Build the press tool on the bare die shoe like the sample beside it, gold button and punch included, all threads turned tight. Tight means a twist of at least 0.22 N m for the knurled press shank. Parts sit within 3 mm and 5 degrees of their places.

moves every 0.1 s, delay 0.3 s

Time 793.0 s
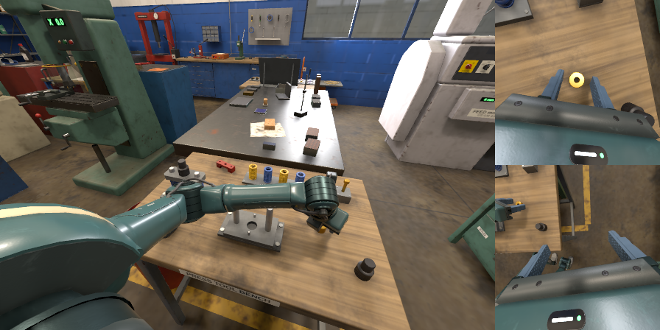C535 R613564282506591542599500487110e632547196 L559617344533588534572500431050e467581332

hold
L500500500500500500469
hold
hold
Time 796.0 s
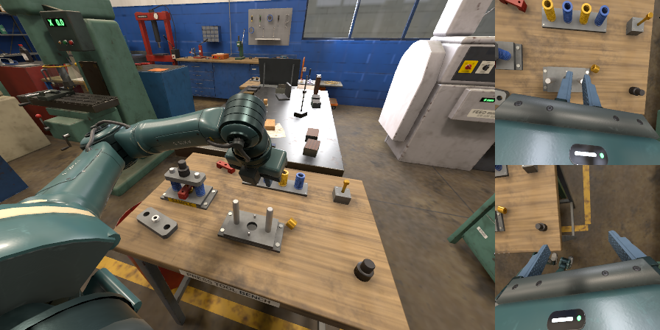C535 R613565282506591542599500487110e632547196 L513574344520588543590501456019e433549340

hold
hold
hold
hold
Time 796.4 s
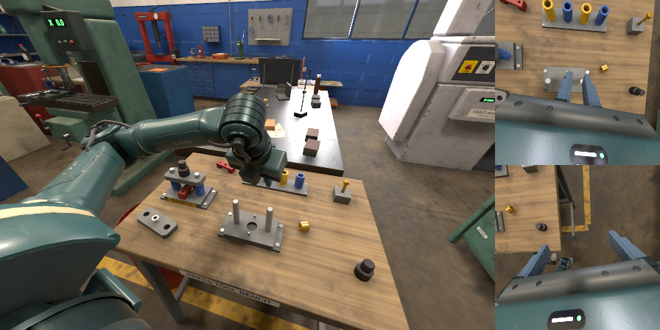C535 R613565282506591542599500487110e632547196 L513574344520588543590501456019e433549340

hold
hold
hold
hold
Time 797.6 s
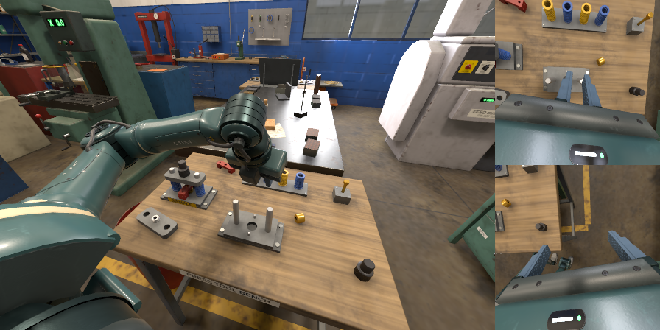C535 R613565282506591542599500487110e632547196 L513574344520588543590501456019e434549340

L515515503490511506500
L515515504489513507500
L515515503489513507500
L515515503489513508500
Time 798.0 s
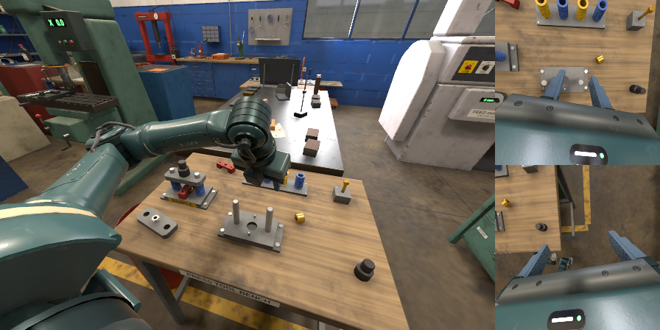C535 R613565282506591542599500487110e632547196 L517578345520591537588501452051e436550340

L514514503490513509500
L514514504491513509500
L514514504491513509500
L515515504491513510500
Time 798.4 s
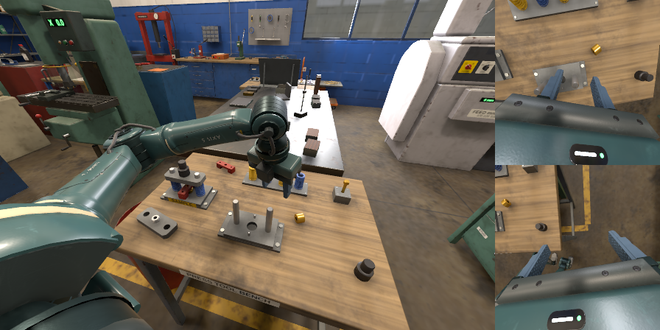C535 R613565282506591542599500487110e632547196 L523585346514598516576500434052e445552342

L515514503492513511500e531496501
L514515503493513511500e532489501
L514515504493512511500e532485500
L514515504493512512500e535489497
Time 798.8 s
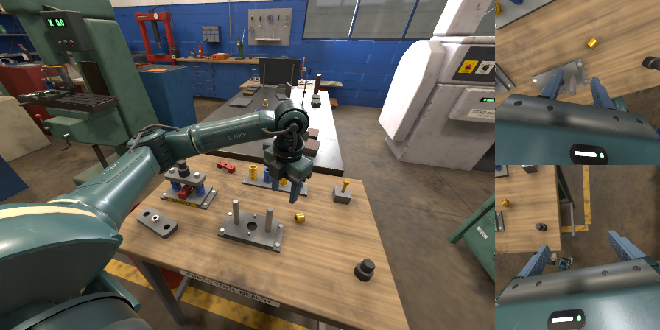C535 R613565282506591542599500487110e632547195 L530591348502600501562500421052e458552343

L514514504494513512500e537490494
Re500499499 L513516503495513512500e540490492
L513517503495513512500e541492489
L513518504496512512500e543497486
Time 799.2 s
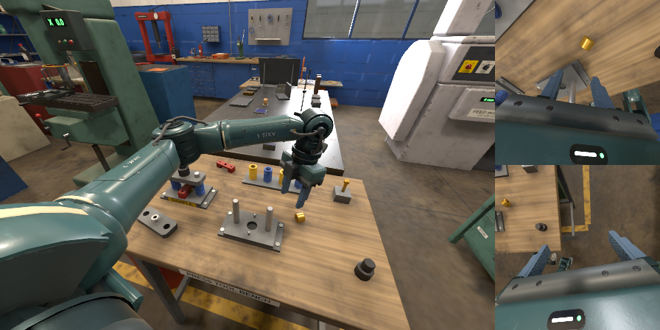C535 R613564282506591542599500487110e632546195 L535597349484598492546500411052e472547342

L513517504497512512500e544503482
L510516503498508508500e532506485
L507512502499505504500e520507490
L502509502e508505496
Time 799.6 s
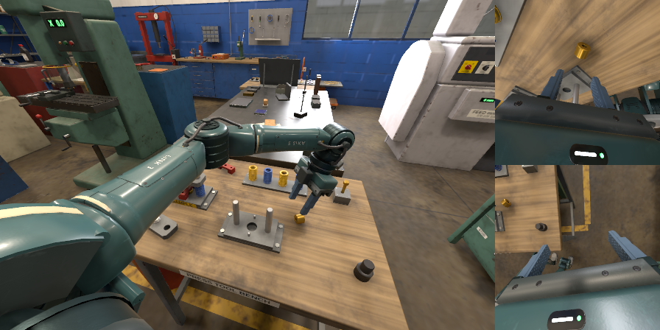C535 R613565282506591542599500487110e632547196 L541605350465593489529500404052e490546336

L501505500
hold
hold
hold
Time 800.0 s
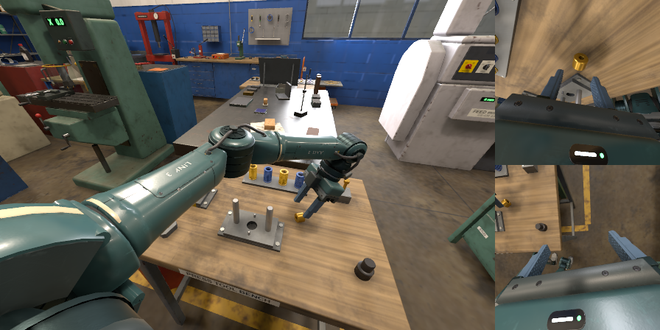C535 R613564282506591542599500487110e632547196 L543609351459591490522500403052e495548333

L500500500
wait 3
L500504500
L500510500500500501500
L500517499
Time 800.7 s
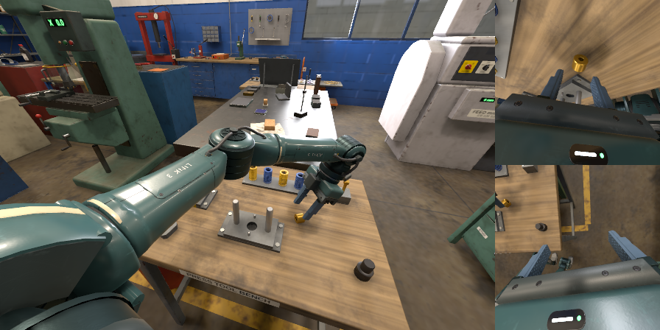C535 R613565282506591542599500487110e632547196 L543610351459591490523500403052e495548333

L500521499
L499519500
L499514500
L500510500
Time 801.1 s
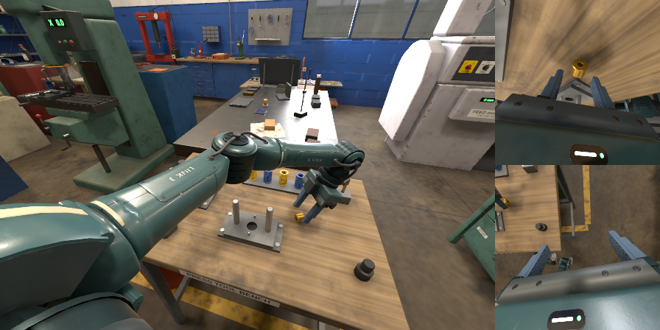C535 R613565282506591542599500487110e632547196 L543616351458590490522500403052e497551332

L501507500
L501504500
hold
L500500500
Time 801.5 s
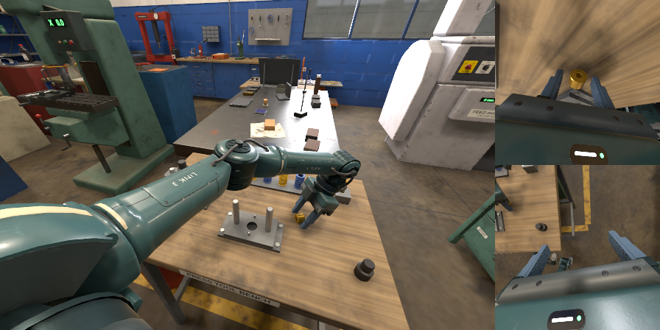C535 R613565282506591542599500487110e632547196 L543621351458590490523500403052e497554331

L500499500500500500467
hold
L500500500
hold
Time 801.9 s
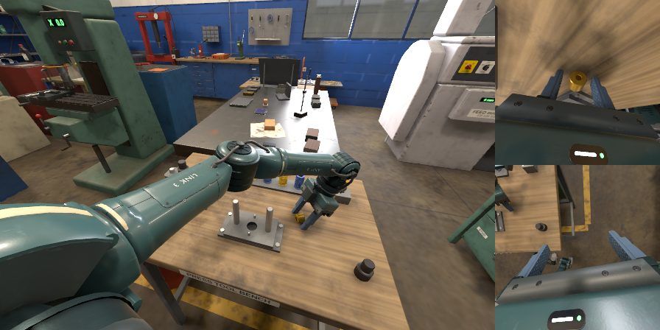C535 R613565282506591542599500487110e632547196 L543621351458590490523500403052e497554331

hold
hold
hold
hold
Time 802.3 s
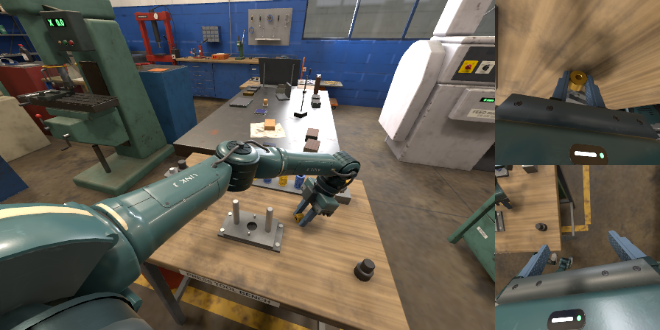C535 R613565282506591542599500487110e632547196 L543621351458590490523500403029e497554331

L500496500
L500491500500500499500
L501484497501500497500
L501481493502501494500
L502484489502502489500
L504489486503502484500
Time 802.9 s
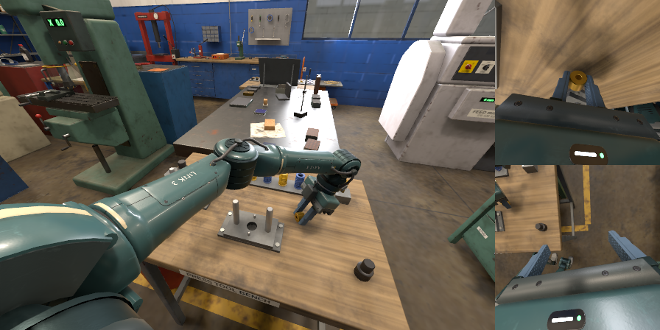C535 R613565282506591542599500487110e632547196 L543617350460591491523500403029e495552333

L504493484503502482500
L504495484503503481500
L504496484503503482500
L504497483502503482500
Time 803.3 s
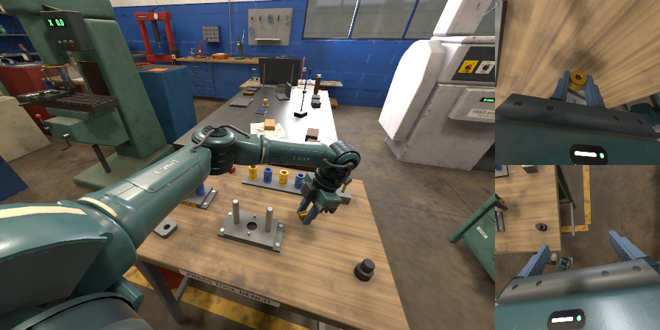C535 R613565282506591542599500487110e632547196 L545613346476597496520501402029e486549338

L505497483502502482500
L505498484502502481500
L505498484502503481500
L504498484502503482500
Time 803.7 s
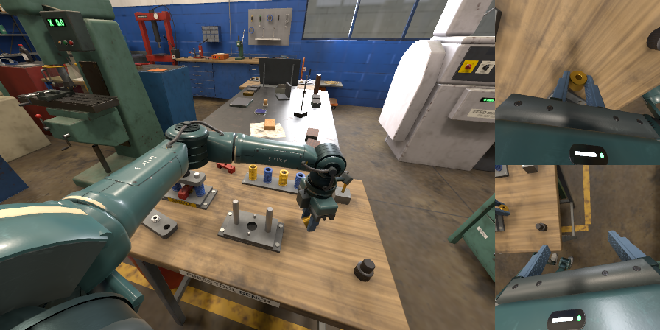C535 R613565282506591542599500487110e632547196 L547611338506600501516500401029e469549342

L504498484502503482500
L505498484502503481500
L505499484501503481500
L504499483501502481500
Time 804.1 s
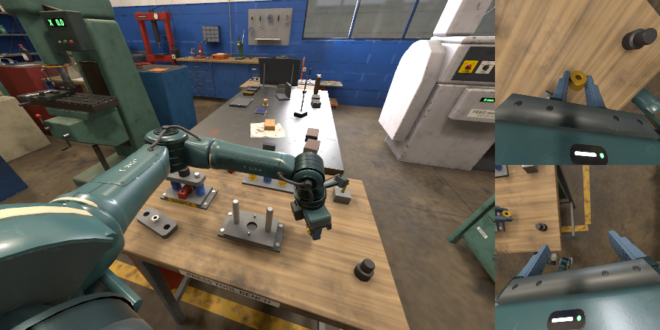C535 R613565282506591542599500487110e632547196 L549610333529596504513500401029e460552343

L504500483501502482500
L505500484501503482500
L505501484501503481500
L505501484501503481500
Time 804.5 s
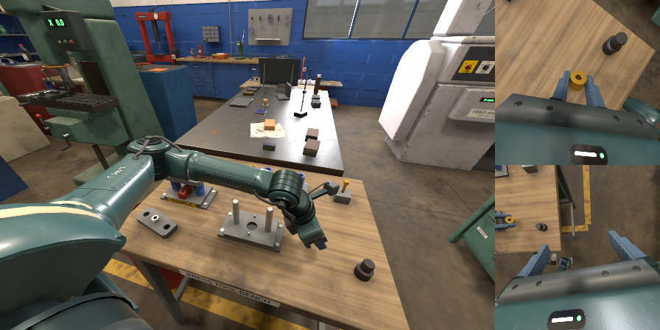C535 R613565282506591542599500487110e632547196 L551610326554584505509500400029e450557342

L505502484501502481500
L505503485500502481500
L504507485500503482500
L504509485500503483500
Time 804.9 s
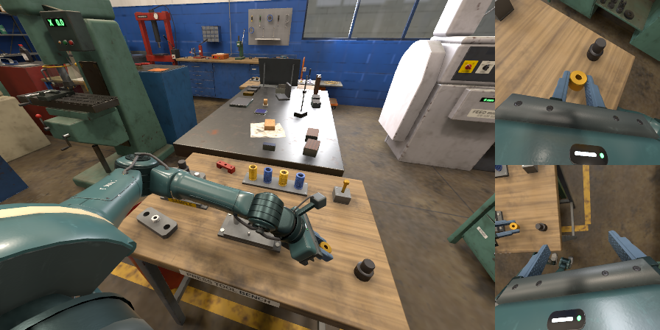C535 R613565282506591542599500487110e632547196 L553611319577564504505500400029e439569337

L503510490500501488500e488531478
L501510495500500494500e493523483
L501507498e497514490
L501504500501500499500e499508494
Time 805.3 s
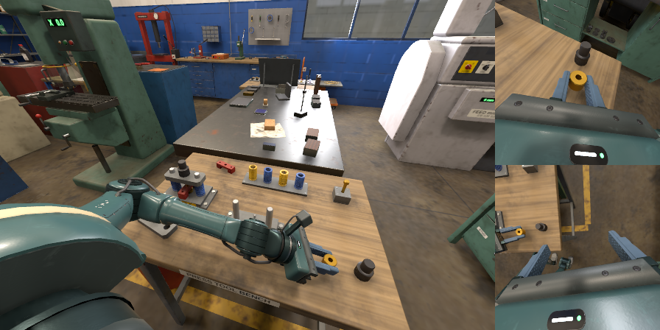C535 R613565282506591542599500487110e632547196 L554614313588547501502499400029e434578331

L500502500
hold
hold
hold
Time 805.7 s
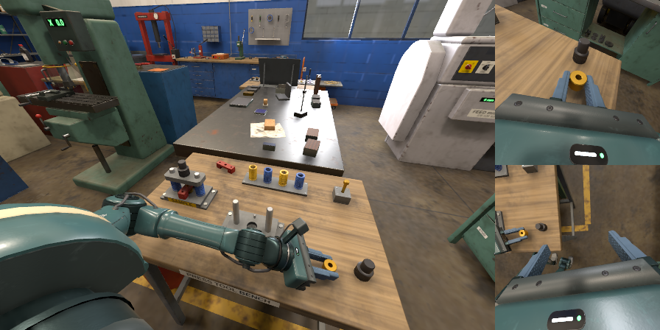C535 R613565282506591542599500487110e632547196 L555617312590543502502500400029e432586325

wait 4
L500502500
L500503500e499505496
L501505500e499507494
L501505500e499507494
L500505500e499506495
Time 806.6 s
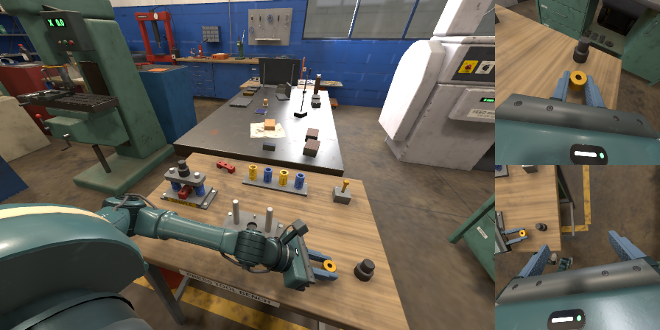C535 R613565282506591542599500487110e632547196 L555618312590544502502500400029e432586325

L500505500499500500500e498506495
L500504500e499506495
L500505500e499506495
L500506500e499506494
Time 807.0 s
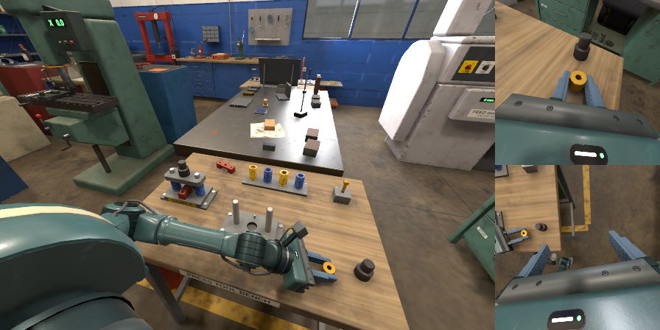C535 R613565282506591542599500487110e632547196 L555620312590544501502500400029e431589323

L500505500e499506494
L500500500500500500500
hold
hold
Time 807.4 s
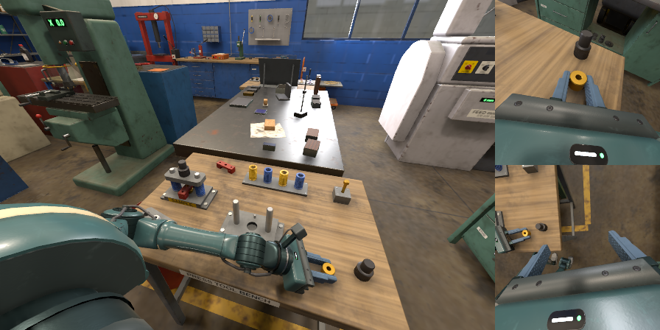C535 R613565282506590542599500487110e633547196 L555621312591543501502500400029e431592320

hold
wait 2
L500500500500500500515
hold
hold
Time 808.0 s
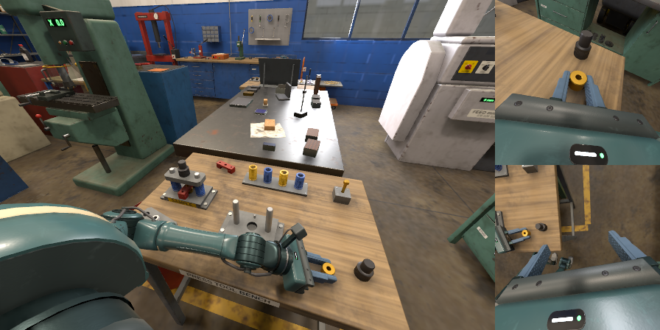C535 R613565282506591542599500487110e632547196 L555621312590543501502500400029e431592320

hold
hold
hold
L500495500500500501500
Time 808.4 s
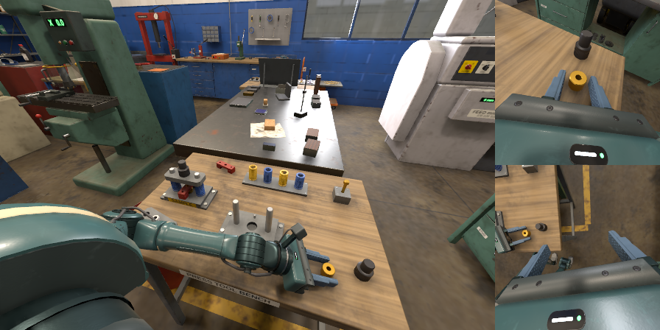C535 R613565282506591542599500487110e632547196 L555621312590543501502500400044e431592320

L500491500500499502500
L500490500500495505500e505506497
L499493500499491509500e510512493
L499495499499489512500
L499495500499488513500
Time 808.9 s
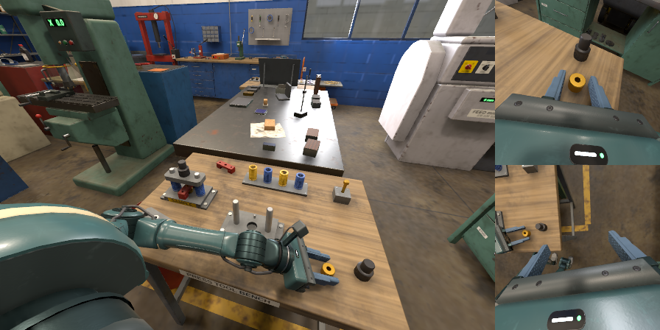C535 R613565282506591542599500487110e632547196 L555618312589546504504500400044e432592320

L499496500498487513500
L498496500497487513500e528503505
L498497500497488513500e530500507
L498497500497488513500
